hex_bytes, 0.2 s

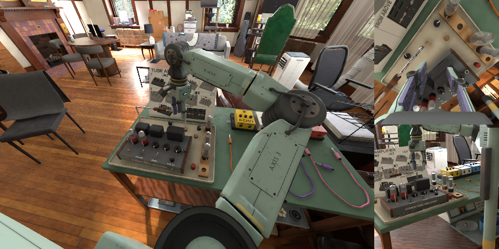R -32 359 453, -1 100 0, 52 0 -85, 44. Base. Camera 536, 0 69 72, 100 0 0

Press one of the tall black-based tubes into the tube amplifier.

AD08A57FD7FD80993CA2B800800800
